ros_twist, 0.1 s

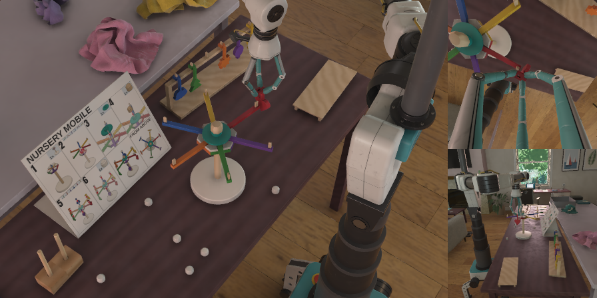R 399 -180 284, 1 1 -100, -31 -95 -1, 14, tips 0 -21 199, 8 5 199, -8 5 199. Base. Camera -123 904 1574, 31 -52 -79, -86 -50 -1

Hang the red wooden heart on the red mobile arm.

twist: {linear: {x: 0.000, y: 0.000, z: 0.000}, angular: {x: 0.00, y: 0.00, z: 0.00}}
gripper: {position: 0.000}
thumb: {thumb_x: 0.000, thumb_y: 0.000, thumb_z: 0.000}
index: {index_x: 0.000, index_y: 0.000, index_z: 0.000}
middle: {middle_x: 0.000, middle_y: 0.000, middle_z: 0.000}
cmd_vel: {linear: {x: 0.000, y: 0.000}, angular: {z: 0.00}}
